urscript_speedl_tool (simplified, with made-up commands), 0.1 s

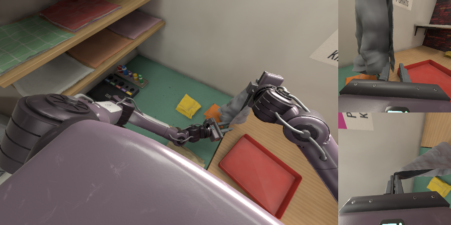R 332 381 352, 37 46 80, -19 89 -42, 2. L 308 649 297, 95 17 26, 27 0 -96, 24. Base. Head 35 59. Camera 837, 0 86 51, 100 0 0

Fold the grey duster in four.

right: speedl(in_tool([0.000, 0.000, 0.000, 0.00, 0.00, 0.00]), a=5)
right: rq_move(255)
left: speedl(in_tool([0.000, 0.000, 0.000, 0.00, 0.00, 0.00]), a=5)
left: rq_move(208)
set_base([0.000, 0.000, 0.00])
set_head([0.00, 0.00])
